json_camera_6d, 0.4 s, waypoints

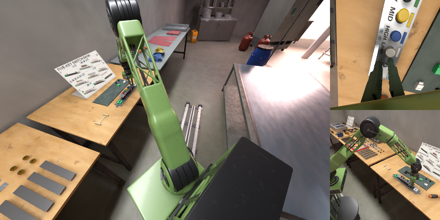R -327 -244 1082, 0 68 74, -98 16 -15, 14. Base. Camera 676, 0 -68 -74
{"arm": {"position": [-0.327, -0.244, 1.082], "rotation": [0.217, 0.719, -0.660, -0.976, 0.161, -0.146], "gripper": 0.014}, "base": [0.000, 0.000, 0.000]}

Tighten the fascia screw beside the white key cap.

{"arm": {"position": [-0.328, -0.244, 1.082], "rotation": [-0.426, 0.666, -0.612, -0.905, -0.313, 0.290], "gripper": 0.007}, "base": [0.000, 0.000, 0.000]}
